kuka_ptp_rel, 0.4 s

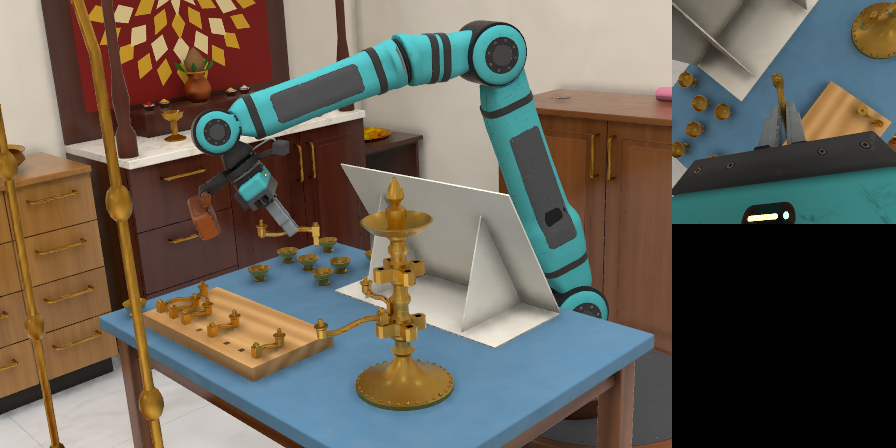R joints 1 13 91 10 107 16, 669 27 188, -51 18 -84, 29 96 3, 8. Base. Camera 1002 1486 642, -27 -92 -29, -95 30 -7

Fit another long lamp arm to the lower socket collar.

PTP_REL {A1 -3.10, A2 -1.60, A3 1.73, A4 -7.93, A5 1.48, A6 -14.16}
GRIP(0.2)
